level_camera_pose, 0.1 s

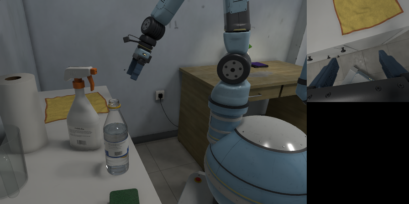R -93 271 934, -42 89 -18, -27 7 96, 94. Camera 419, 1 40 92, 100 -2 0
R477568483458589482473507596094

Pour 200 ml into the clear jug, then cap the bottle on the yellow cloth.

R473571472454588489470496595094
